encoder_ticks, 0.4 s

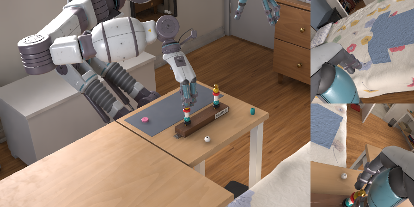R joints 137 81 -95 122 58 -91 83, 653 -482 126, -1 0 -100, 72 -70 -1, 16, tips 22 41 153, 34 75 155, 8 78 155. L joints 133 25 -75 105 65 -98 75, 744 -51 269, 0 0 -100, -100 0 0, 119, tips 22 14 152, 30 -130 154, 6 -130 154. Torso joints 291. Camera 1356 -1842 1058, -44 73 -52, 87 48 -7
3605,2973,967,3440,2711,1014,2997,16,22,41,153,34,75,155,8,78,155,3565,2337,1194,3246,2787,934,2898,119,22,14,152,30,-130,154,6,-130,154,291

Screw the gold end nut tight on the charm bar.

3571,3068,1006,3400,2886,1321,2436,20,22,38,153,34,78,155,9,79,155,3565,2336,1194,3246,2786,934,2898,119,22,14,152,30,-130,154,6,-130,154,291
